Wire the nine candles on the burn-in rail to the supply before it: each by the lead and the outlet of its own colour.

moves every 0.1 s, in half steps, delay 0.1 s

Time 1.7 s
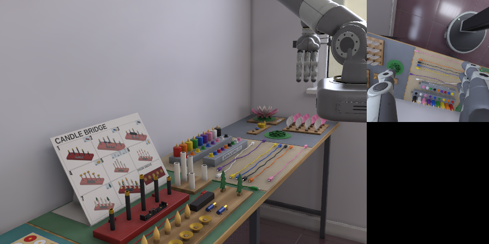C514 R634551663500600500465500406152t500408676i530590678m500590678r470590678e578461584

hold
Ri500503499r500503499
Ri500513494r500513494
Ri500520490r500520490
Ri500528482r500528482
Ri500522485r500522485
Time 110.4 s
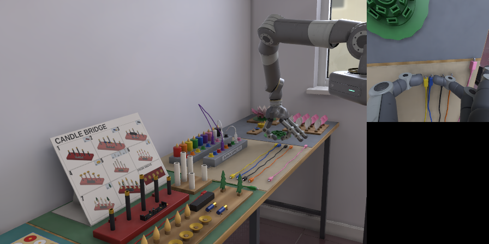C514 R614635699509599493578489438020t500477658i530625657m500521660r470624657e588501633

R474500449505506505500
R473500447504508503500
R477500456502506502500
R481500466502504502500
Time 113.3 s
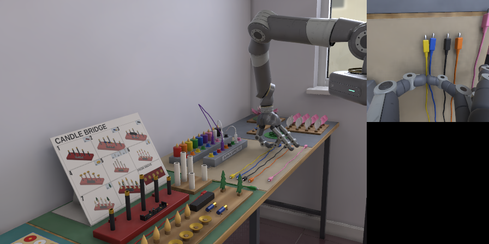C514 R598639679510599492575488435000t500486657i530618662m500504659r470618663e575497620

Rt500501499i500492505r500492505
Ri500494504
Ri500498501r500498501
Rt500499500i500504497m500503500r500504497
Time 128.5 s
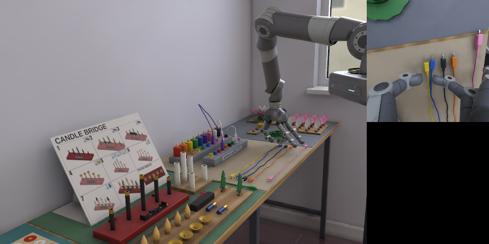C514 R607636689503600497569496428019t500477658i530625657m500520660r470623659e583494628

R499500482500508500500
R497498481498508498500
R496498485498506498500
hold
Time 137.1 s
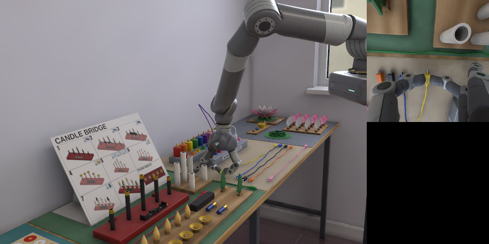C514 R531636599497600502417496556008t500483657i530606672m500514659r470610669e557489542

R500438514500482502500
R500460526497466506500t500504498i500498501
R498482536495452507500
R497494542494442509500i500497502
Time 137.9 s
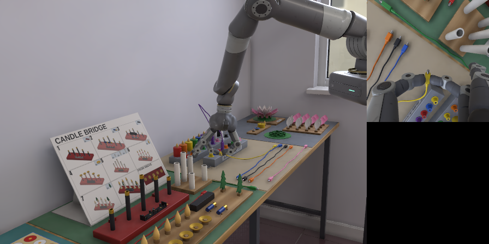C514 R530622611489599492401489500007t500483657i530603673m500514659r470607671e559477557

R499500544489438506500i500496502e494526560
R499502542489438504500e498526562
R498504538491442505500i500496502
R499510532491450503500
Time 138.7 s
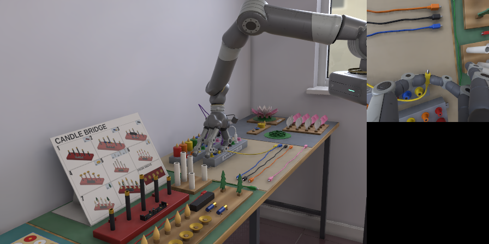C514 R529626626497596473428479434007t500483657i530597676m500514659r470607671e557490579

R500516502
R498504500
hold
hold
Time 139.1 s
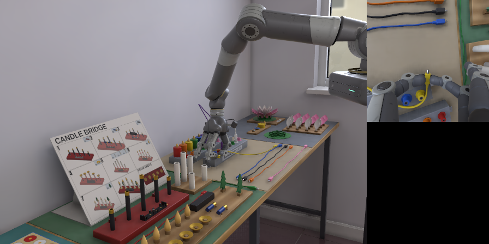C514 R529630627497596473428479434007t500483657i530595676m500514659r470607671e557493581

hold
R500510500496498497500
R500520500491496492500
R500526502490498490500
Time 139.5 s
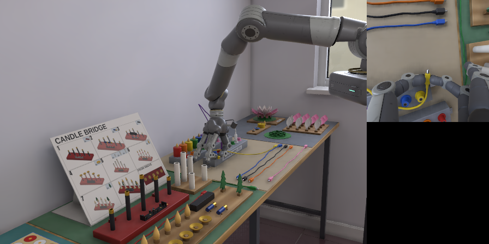C514 R529632626499596472428479434007t500483657i530595676m500514659r470607671e557494581

R500526502491498492500
R500524500491498492500
R500518500493498493500
R498510500
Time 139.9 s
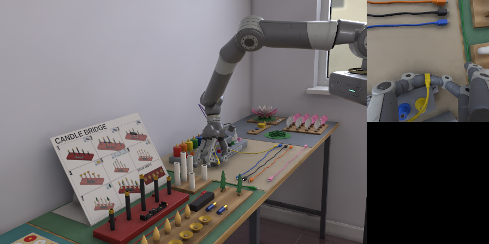C514 R529637626506593465428479434007t500483657i530595676m500514659r470607671e557503587

R498504502498500500500
hold
hold
hold
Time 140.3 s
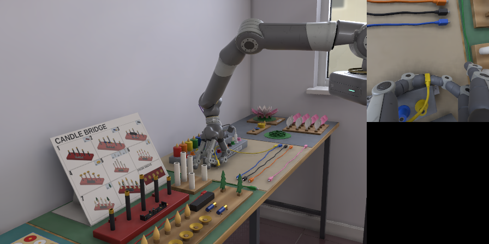C514 R529638626507593464428479434007t500483657i530595676m500514659r470607671e557505589

hold
R500498500
hold
hold
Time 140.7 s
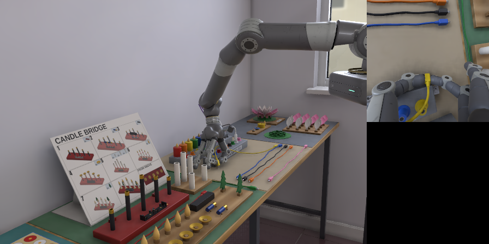C514 R529638626506593464428479434007t500483657i530595676m500514659r470607671e557505588

hold
hold
hold
hold
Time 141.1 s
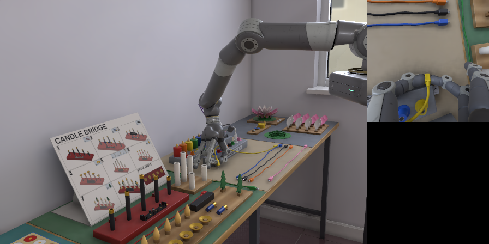C514 R529638626506593464428479434007t500483657i530595676m500514659r470607671e557505588

Rt500506497i500502499m500490495r500501499
R500498500t500512494i500505497m500481489r500503498
R503484496502500498500t500518489m500472480r500502499
R505462493505500495500t500519488i500501499m500471479r500498501
R508436491518500487500t500519488i500498501r500499501
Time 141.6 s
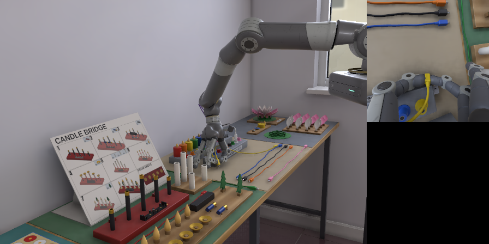C514 R529637626507593464428480434006t500484657i530599674m500513659r470610669e557504587

R510416491534500477500i500496502m500470479
R504406490547498472500e492438377
R501406496554496471500e501450376
R498414502548484482500e508462382
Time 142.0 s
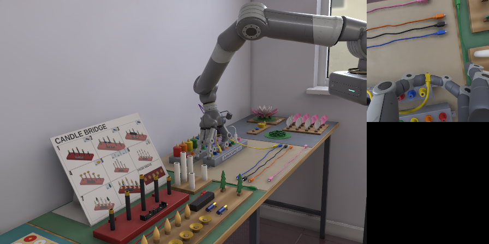C514 R531620625520597486427506432005t500484657i530596676m500513659r470606671e555491568

R497426506534466494500
R497442508517452505500
R494454509504442515500
R494462511493438519500
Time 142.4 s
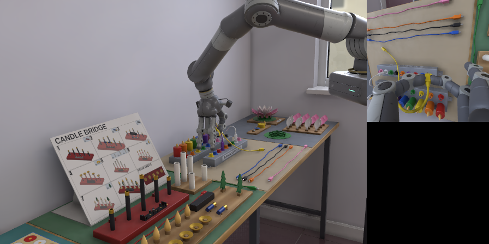C514 R530603627523596517444527422005t500484657i530596676m500513659r470607671e558481547

R494464511489438518500
R494468513489440518500
R491476517487440518500
R488488520483440515500e534448601
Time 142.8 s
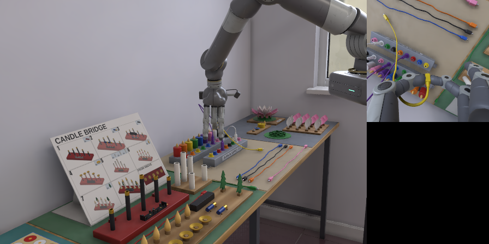C514 R528596629501599516483516403005t500484657i530596676m500513659r470607671e566464553

R485500528480438513500
R484510532478436510500
R485522530476436510500
R488542524481448507500
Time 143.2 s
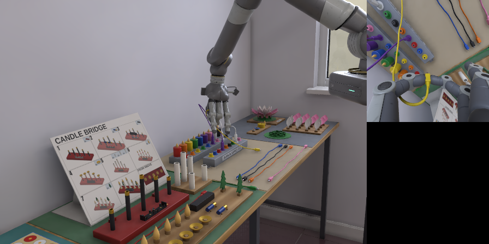C514 R525595634488599498529502404005t500484657i530596676m500513659r470607671e571457576

R493574517489474504500
R495596505
R498592500
R500572500
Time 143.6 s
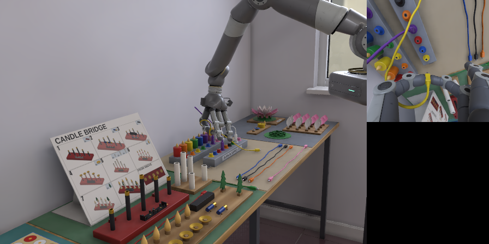C514 R523610638487598486551494414005t500484657i530596676m500513659r470607671e568470591

R502550500500500500500
R502530500
R500514500
hold
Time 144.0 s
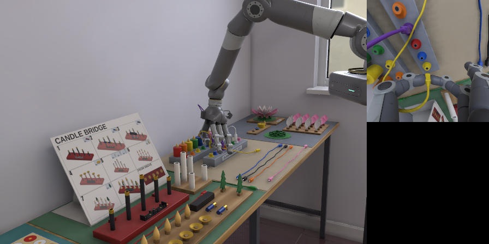C514 R523622638487598485551494414005t500484657i530596676m500513659r470607671e566478594

hold
hold
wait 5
R500504500502500498500
R502510502505500497500
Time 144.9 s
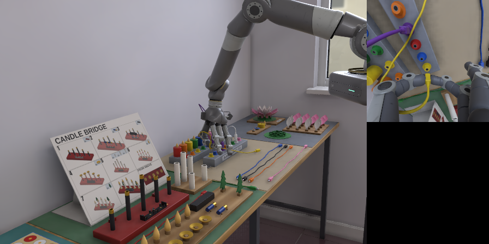C514 R523622638487598486551494414005t500484657i530596676m500513659r470607671e565479594

R500510500
R500510500502500498500
R500510500
R500510498
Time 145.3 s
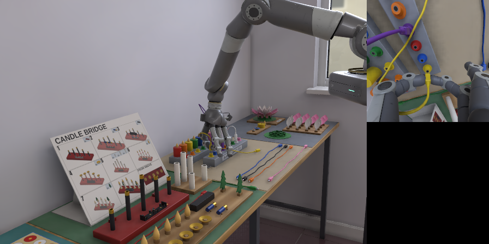C514 R523625638489599488551496414005t500484657i530596676m500513659r470607671e564481592

R500510498
R500512500
R500512500
R500514500
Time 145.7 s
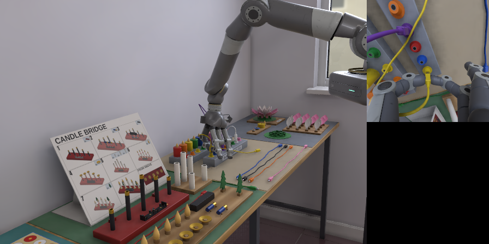C514 R523627638489599488551496414005t500485657i530596676m500513659r470607671e564482592

R500518500
R502520500
hold
hold
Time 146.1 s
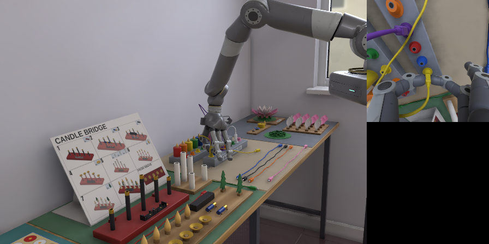C514 R523628638489599488551496414006t500485656i530596676m500513659r470607671e563483593

hold
R500506500t500513493i500499500m500478488r500501500
R500500500t500503499i500499500m500494498
R500500500t500499500i500501500m500501500
R500500500t500497500i500501500m500502500r500500501
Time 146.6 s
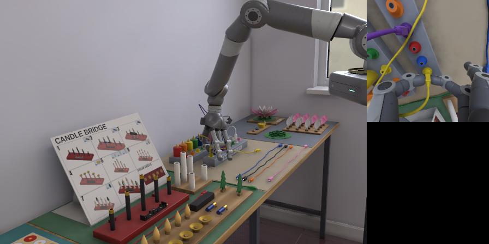C514 R523628638489599488551496414006t500484657i530595676m500514660r470607671e563483593

Rt500496499m500503499r500498502
Rt500495500i500503498m500504500r500501499
Rt500495500i500516491m500505500r500508495
Rt500497501i500519489r500513490
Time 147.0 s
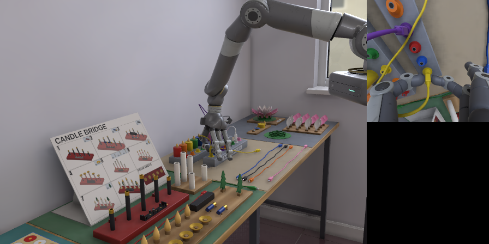C514 R523628638489599488551496414015t500480657i530597675m500518659r470606671e563483593

Ri500519488m500502501r500515489
Ri500515489r500511491e489510480
Ri500510492r500507494e481520466
Ri500507494r500504497e481522466
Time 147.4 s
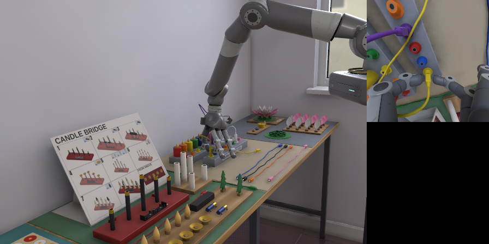C514 R523628638489599488551495414020t500477657i530620661m500521660r470622660e562484591

Re482522462
Re483524467
hold
hold
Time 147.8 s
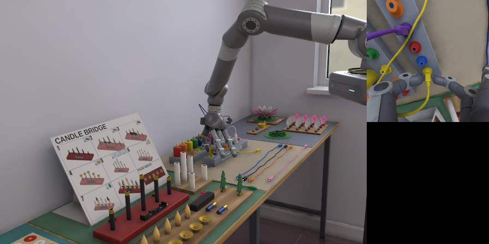C514 R523628638489599488551495414020t500477657i530624657m500521660r470624657e559489583

hold
R502480500
R502458500
R504434503508500503500
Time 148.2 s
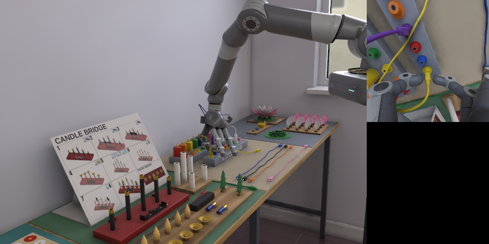C514 R523625638489599488551496414020t500477658i530624657m500521660r470624657e559488582

R505420505519500507500
R500426502532500516500
R498440500543500520500e517434414
R502450498545502520500e512456405
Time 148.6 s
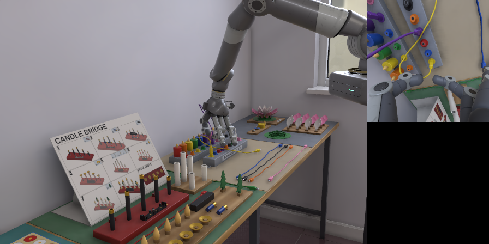C514 R523609639479598506550516415020t500477658i530624657m500520660r470624657e562473573

R504458501538502517500e509476412
R504466503533502512500
R504472503531502511500e500512415
R502470500529502511500e494538393
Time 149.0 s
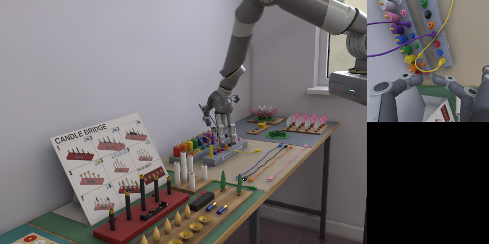C514 R523600640469589533546544423020t500477658i530624657m500520660r470624657e564466554

R504438501523502510500e512504415
R507398505513502506500e541440462
R529396521500500500500e556404520
R549418535491498492500e548418543
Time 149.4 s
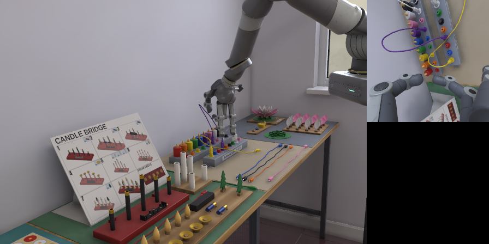C514 R525583641464582544542557429020t500477657i530624657m500520660r470624657e568464539

R567448546484498485500e525454545
R588488556477498480500e499486567
R603524564471498477500e482510592
R604546566470496475500
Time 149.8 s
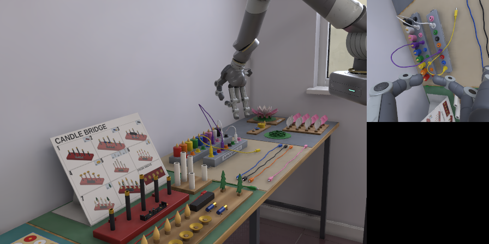C514 R542575651473591532549542423020t500477657i530625657m500520660r470624657e574452549

R599558561470496473500
R592566556472496473500
R585576551476496476500
R577588548481494483500
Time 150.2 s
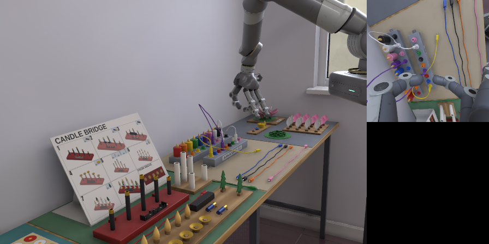C514 R564589664492599511557514419020t500477657i530625657m500520660r470624657e568461573

R568592542484494489500
R555584534487496492500
R540568525493498493500
R526546515497498495500
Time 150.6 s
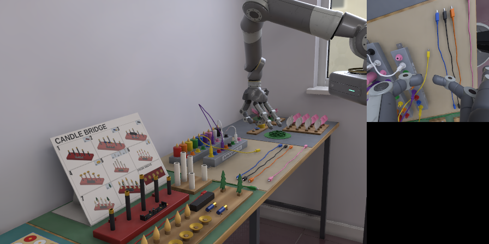C514 R578608672500600498561498421020t500477658i530625657m500520660r470624657e566478594

R513526506
R506508503500500500500
R502500502
hold
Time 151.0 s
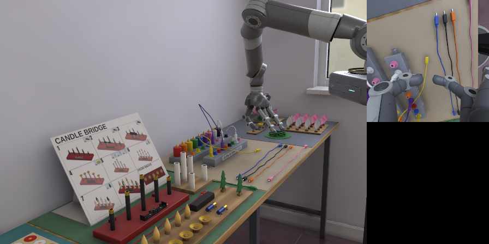C514 R581613674502600497561496421020t500477657i530625657m500520660r470624657e566483599

hold
R502516500
R506534503
R509556506
R509568508
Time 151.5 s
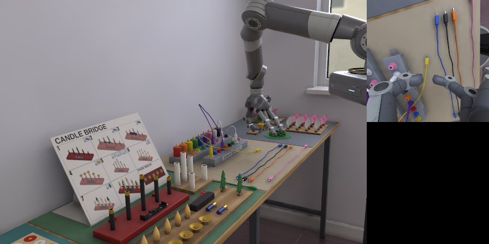C514 R581617674502600497561497421020t500477658i530625657m500520660r470624657e566486601

R509568506
R506558503
R502544500
R500528498
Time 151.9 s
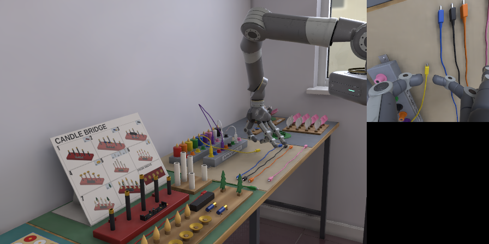C514 R583632676502600497561496421020t500477657i530625657m500520660r470624657e566496606

R500512500
hold
R500500500
hold
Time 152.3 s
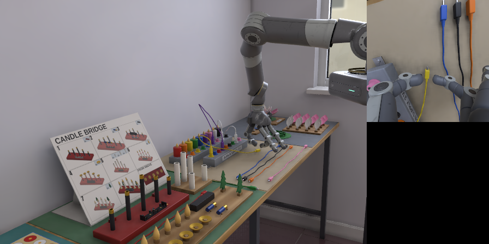C514 R583636676502600497561497421020t500477658i530625657m500520660r470624657e566499607

hold
R497516495500502498500t500505501m500495500
R495530495e493530495
R497530495500502500500t500505500m500495500
R498520500t500504500m500495500
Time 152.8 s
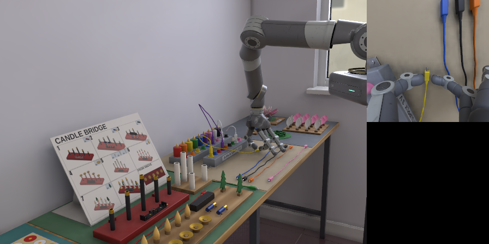C514 R582640675503600497560496420013t500481658i530625657m500517660r470624657e566502606

R502510500t500504500m500495500
Rt500499499m500499499
R500504498t500500498i500497502m500496497r500498502
Rt500502498i500493506m500493496r500494505
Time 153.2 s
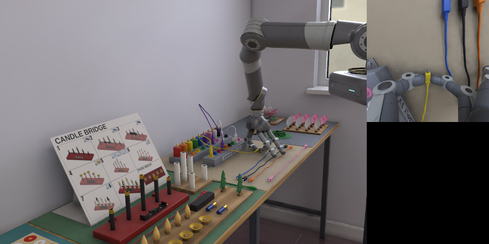C514 R582641675502600497560496420009t500483658i530624657m500515661r470624657e566504607

R500498500t500503498i500493506m500493496r500493506
R500490498i500492506m500493497r500492506
R500474500500498498500t500504499i500492506m500493497r500492506
R498460502499496494500i500492506r500492506
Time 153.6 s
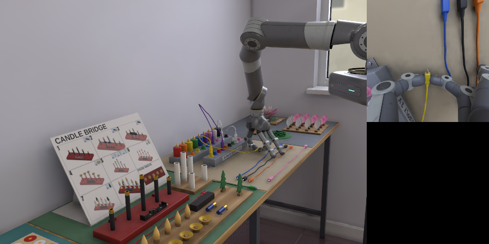C514 R582640675502600497560496420008t500482657i530616664m500513659r470616664e566503607

R497444508498494489500i500492505r500492505
R495438517498494486500i500492505r500492505
R486450546499492484500i500492505r500492505
R477472573499490482500t500504498i500492505r500492505
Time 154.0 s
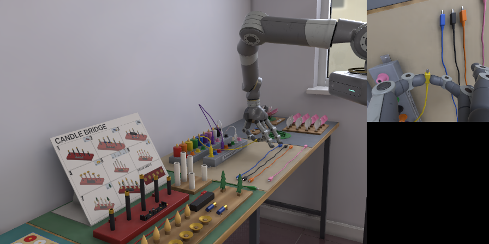C514 R581628678511599497563491423007t500483657i530607670m500513660r470607670e564499603

R475490587497490483500i500492505r500493504
R475500587498492486500
R477508573500494488500
R479516553501494492500r500498501
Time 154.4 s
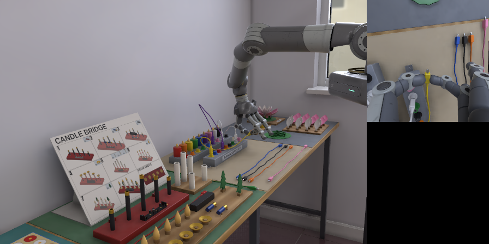C514 R576626696524597496566481428007t500483657i530599675m500513660r470600675e568509612

R485522528503496496500
R493524507
R496514499
R498504500
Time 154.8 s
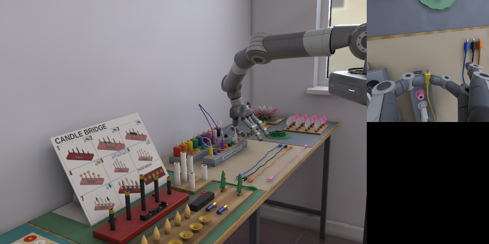C514 R574631701527596497567479429007t500483657i530598676m500513660r470598675e573518618

hold
hold
hold
R500508500503498496500
R500518500505498493500
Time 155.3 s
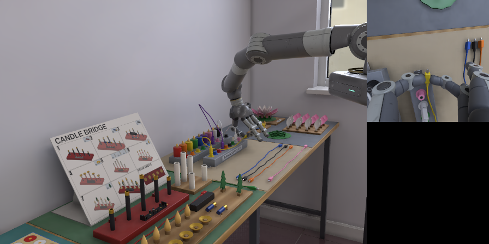C514 R574631702527596498567480429007t500483657i530598676m500513660r470598675e572518618

R500524500510498491500
R500524500510496490500
R498522500508496491500
R500520500507498493500
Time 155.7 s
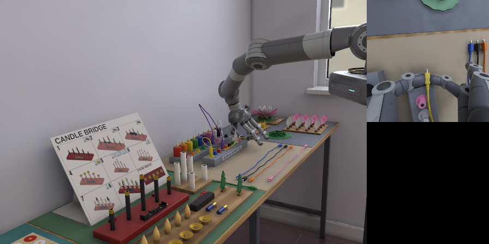C514 R574636702534594504568479429007t500483657i530598676m500513660r470598675e571523615

hold
R498504500502500498500
R498500500
hold
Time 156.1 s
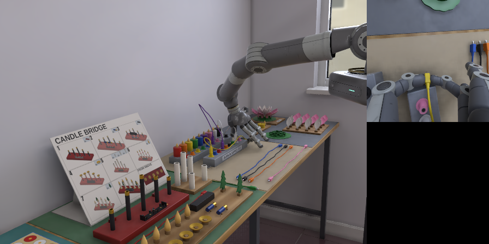C514 R574638702536593507567479429007t500483657i530598676m500513660r470598675e570527613

hold
hold
hold
hold
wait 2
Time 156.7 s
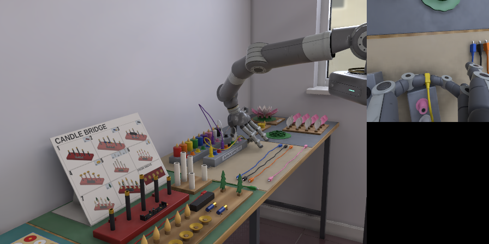C514 R574638702536593507567479429007t500483657i530598676m500513660r470598675e570527613

hold
hold
hold
Rt500506498i500502499m500490495r500500499
R500496500t500512494i500504497m500480488r500502498
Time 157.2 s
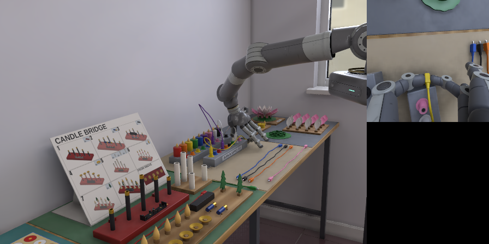C514 R574638702536593507567479429007t500483657i530598676m500513660r470598675e570527613

R504484503t500518489i500503498m500471479
R505464505500504502500t500519488i500500499m500470478r500499500
R505434505497514508500t500519488i500496502
R504408503494522511500i500495502r500496502
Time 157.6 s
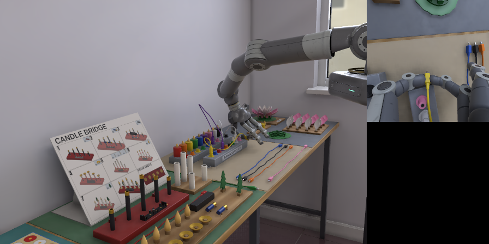C514 R574632703535594506566480428005t500484657i530600674m500512659r470599674e570524613

R504390501491528515500
R502384500491530517500
R502382502493532517500
R496384497493532517500
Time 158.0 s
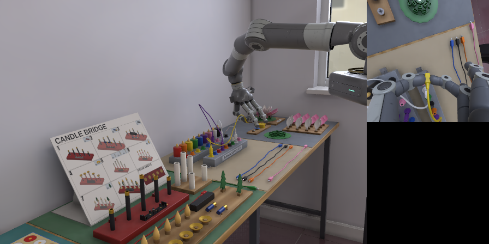C514 R574608703523597495552483416005t500484657i530595676m500512659r470595676e571505616

R474394483492536521500
R451412467494540523500
R425446451496536522500
R405476437497534520500
